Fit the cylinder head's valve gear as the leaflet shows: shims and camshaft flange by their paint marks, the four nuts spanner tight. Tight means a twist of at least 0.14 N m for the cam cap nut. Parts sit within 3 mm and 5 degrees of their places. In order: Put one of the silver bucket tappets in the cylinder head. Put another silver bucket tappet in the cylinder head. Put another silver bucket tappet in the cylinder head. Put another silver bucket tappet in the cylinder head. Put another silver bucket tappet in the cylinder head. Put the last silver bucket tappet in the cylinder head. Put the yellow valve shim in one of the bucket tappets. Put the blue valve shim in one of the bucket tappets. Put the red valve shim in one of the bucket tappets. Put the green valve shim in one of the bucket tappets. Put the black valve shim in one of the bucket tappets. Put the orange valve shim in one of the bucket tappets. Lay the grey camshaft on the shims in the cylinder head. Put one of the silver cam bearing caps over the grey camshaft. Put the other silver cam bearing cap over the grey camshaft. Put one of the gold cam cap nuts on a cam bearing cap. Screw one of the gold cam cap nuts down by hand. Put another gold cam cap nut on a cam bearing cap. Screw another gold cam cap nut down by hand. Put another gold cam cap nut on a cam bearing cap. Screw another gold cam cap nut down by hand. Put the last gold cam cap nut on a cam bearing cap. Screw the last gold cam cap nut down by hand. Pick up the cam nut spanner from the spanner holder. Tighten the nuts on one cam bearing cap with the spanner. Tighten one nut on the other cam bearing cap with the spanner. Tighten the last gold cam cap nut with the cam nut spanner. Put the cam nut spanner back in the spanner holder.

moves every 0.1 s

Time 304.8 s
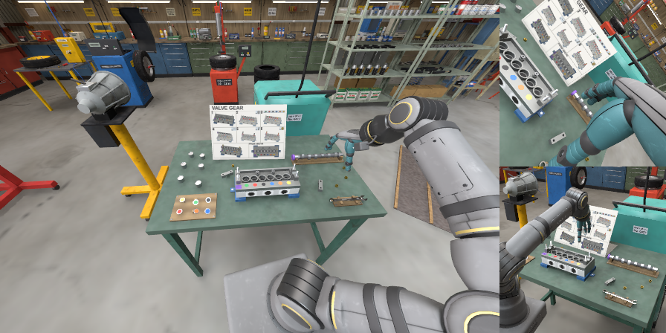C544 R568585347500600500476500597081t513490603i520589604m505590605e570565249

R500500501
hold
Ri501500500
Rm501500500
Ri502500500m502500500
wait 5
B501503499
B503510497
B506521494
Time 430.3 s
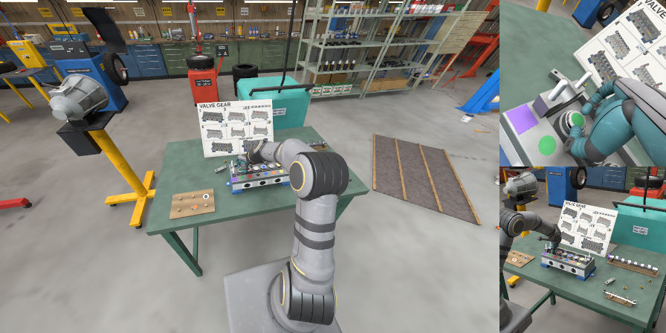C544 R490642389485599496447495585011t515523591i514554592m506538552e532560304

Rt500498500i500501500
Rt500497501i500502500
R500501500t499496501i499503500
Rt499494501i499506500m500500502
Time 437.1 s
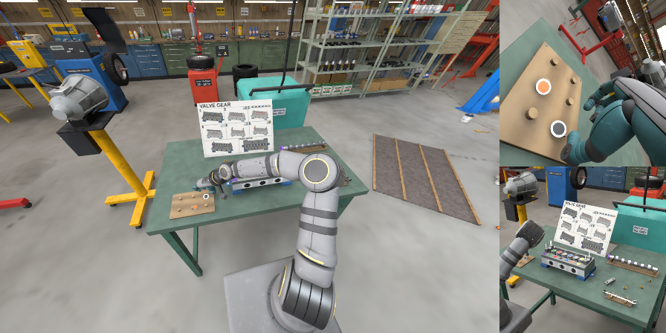C544 R451650362488598519401486510021t514516591i514563592m506536562e543574318

R497530506500497500500
R497527505
R498522504t500503500i500497500
R499514503t500505500i500494500
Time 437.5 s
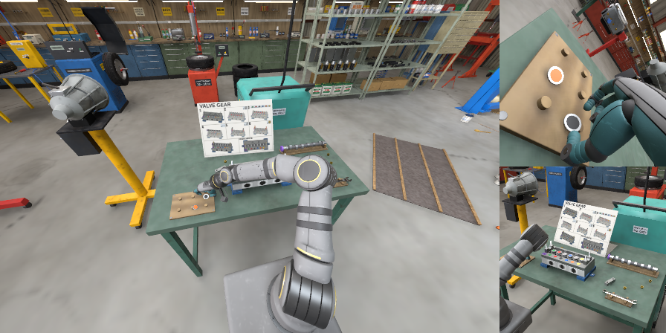C544 R450659364488598518401487506021t514516591i514562592m506536562e542579322

hold
R500503501i501494500
Ri501494500
Rt501502500i501494500
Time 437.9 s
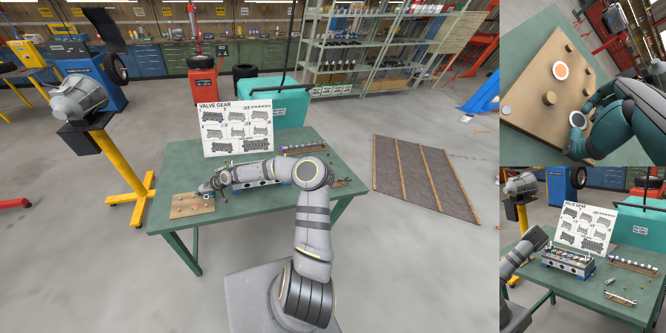C544 R450661364488598518401487506012t514521591i515555592m506536562e541580323

Rt501503500
Rt500500499i500498498
Rt500502498i501496497m500500498
Rm500500497
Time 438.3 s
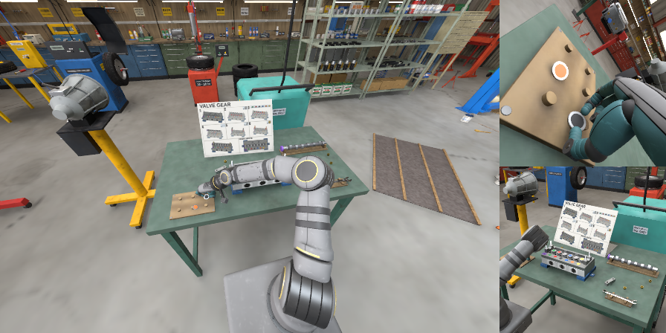C544 R450661364488598518401486506011t514521591i515553592m506536562e541580323

Rt500505499i501495499
Ri501494498m500500497
Rt500505498
R500499501i501493497m500500497
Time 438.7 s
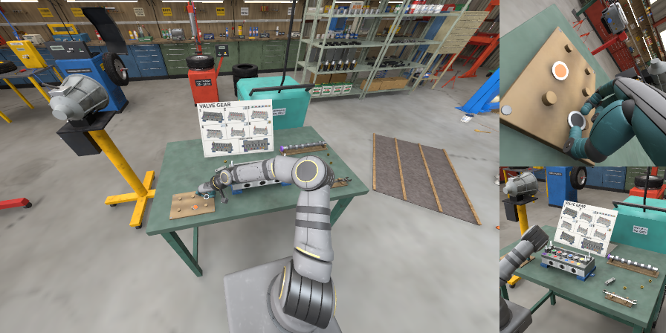C544 R450661364488598518401486506011t514522591i515553592m506536558e541580323

R502490501499501500500
R506479503499503499500
R517463508498509499500m500500497
R528452514497515498500
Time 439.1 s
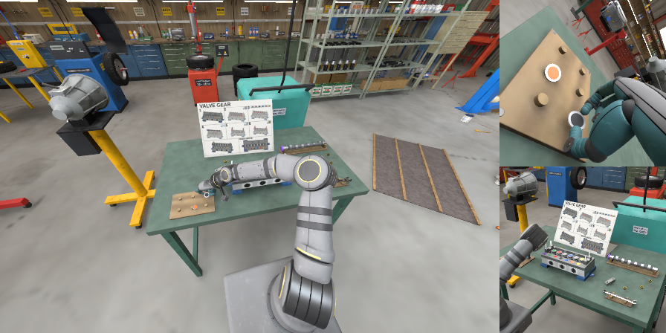C544 R450658365488598517401487508011t514522591i515554592m506536556e542577321

R537445518496520498500
R541442520495522498500
R544441521495521498500m500501499
R545442522495520498500e511475466
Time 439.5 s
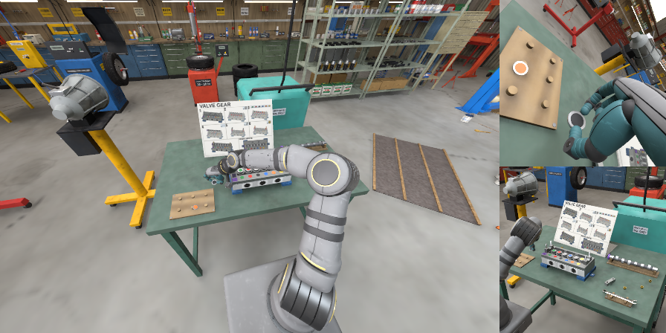C544 R463639371494599515405490531011t514522591i515554592m506537553e545566310

R546446523495520499500
R545452523495521499500
R543465522495522499500
R541479521495523499500
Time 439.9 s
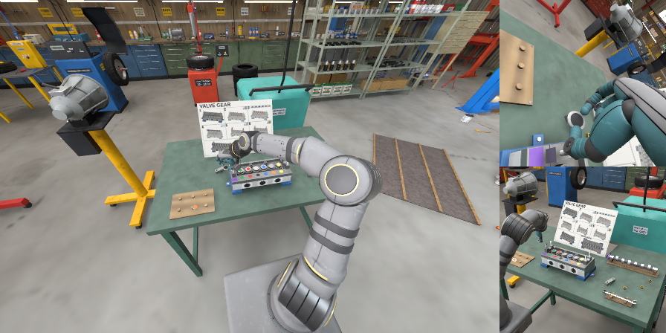C544 R477624377498599511414493551011t514522591i515554592m506537553e547560301

R545497522495523499500
R551511525495523500500
R555523527495522500500
R557531528495521500500
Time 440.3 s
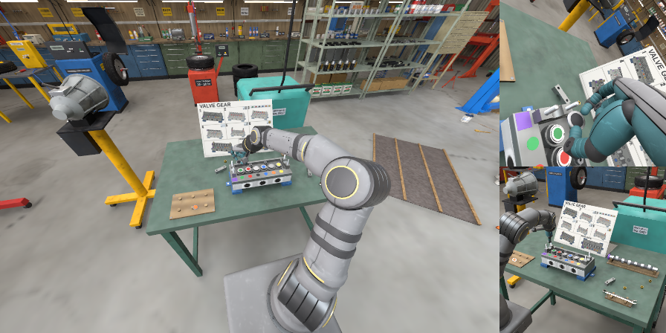C544 R489624383500600506427496568011t514522591i515554592m506537553e547559299

R552532525495520500500
R545530522496517500500
R533525515497513500500
R522520510499508500500
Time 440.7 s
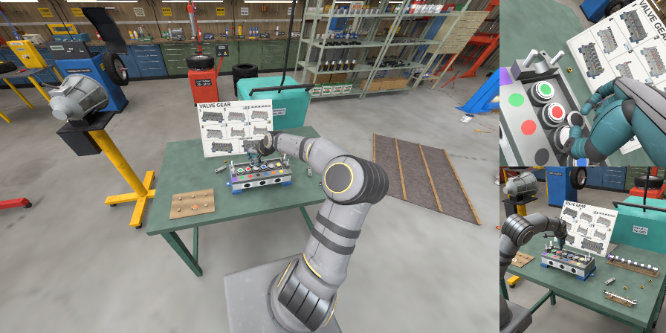C544 R506634391500600500443500582011t514522591i515554592m506537553e549562302

R511513505
R505507502500502500500
hold
hold
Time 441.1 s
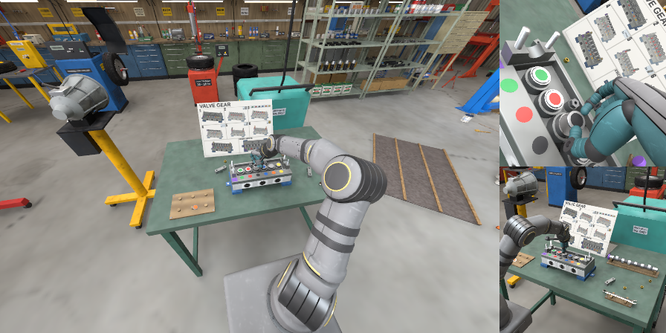C544 R508637392500600500446500584011t514522591i515554592m506537553e550562303

hold
R501504502498500506500
R502508503496500510500
R502511503496500512500
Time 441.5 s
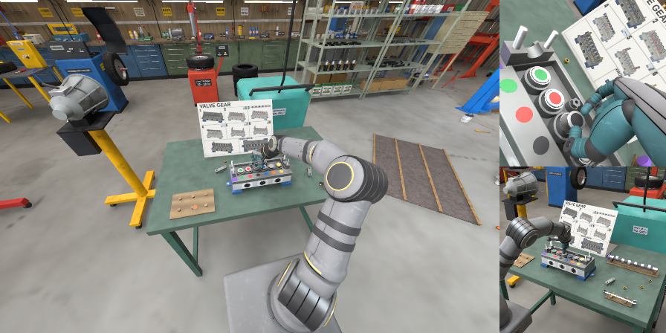C544 R509638393496600499447499585011t514522591i515554592m506537553e552564304

R502511502497500509500
R501510501
R500508501t500503498i501495498
R500505500499500501500t500501499i500498499
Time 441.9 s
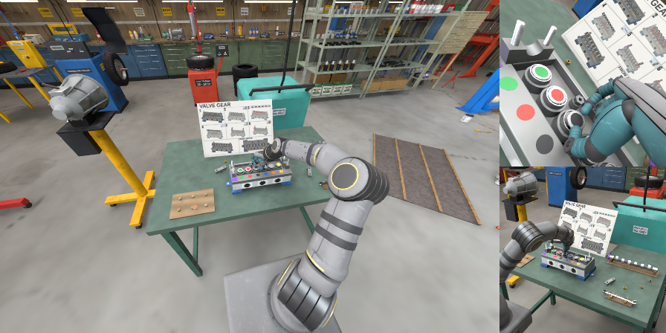C544 R509642393489599496447497585011t514522591i515554592m506537553e556567306

R500503500t500499500i500501500
Rt500498500
Rt500497500i500502500
Rt500497500i500503500
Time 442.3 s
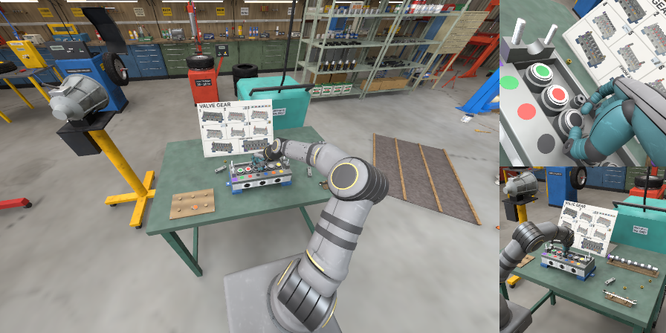C544 R509642393488599495447498585014t514520591i515555592m506537553e556568306

Rt499494501i499507500m500500501
Rt499497500m500499505
Rt499500500m500498506
Rt500501499i500501499m500499506
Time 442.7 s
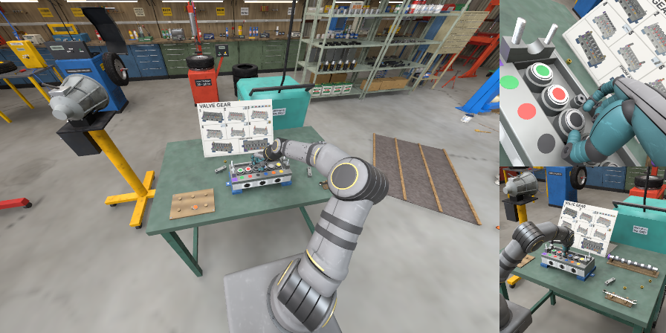C544 R509643393488599495447498585019t514517591i514561592m506536558e556568306

Rm500501505
Ri500499500
hold
hold
R497490498t500498500i500502499
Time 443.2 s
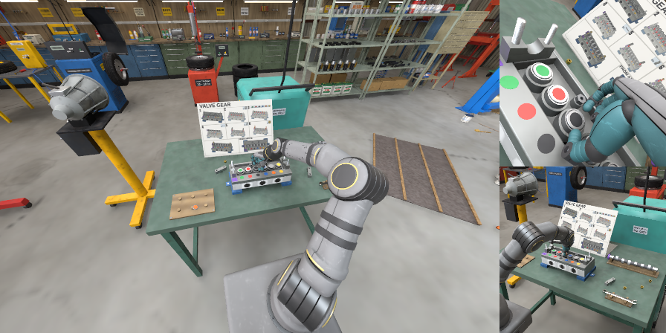C544 R509643393488599495447498585019t514518590i514561592m506537562e556568306

R492481495500501500500
R479471487500503501500
R466467478499506501500
R455465470499507501500
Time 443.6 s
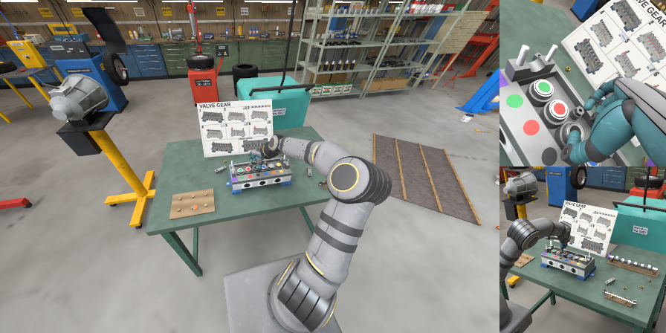C544 R504636390488599496449497586021t514516590i514563591m506537562e552563303

R448465466499508501500
R445470464498509501500
R442477462498509501500
R441490461498510502500
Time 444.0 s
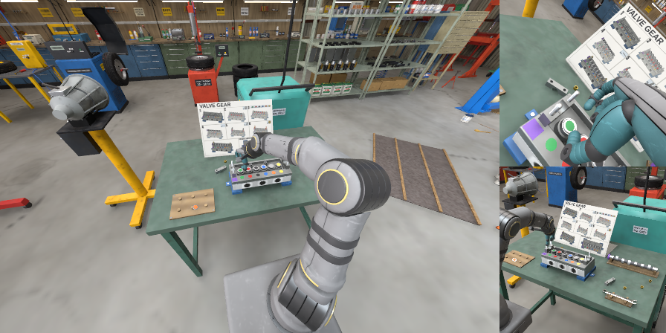C544 R488626380486599495457498590021t514516590i514563591m506537562e540555293

R441503461498511502500
R442516462498511502500
R443526463499510502500
R445533464499509502500
